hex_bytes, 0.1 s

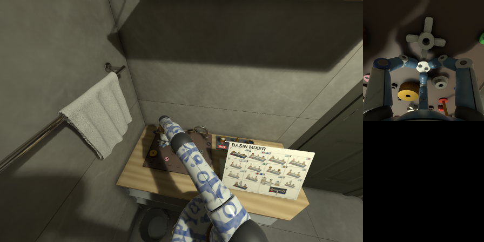R -111 828 574, -1 100 -1, 70 1 72, 25, tips 0 -21 132, 17 10 132, -17 10 132. Base. Camera 835, 0 71 71, 100 0 0

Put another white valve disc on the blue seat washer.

8008007E6800800800EFA800800800800800800800800800800800800
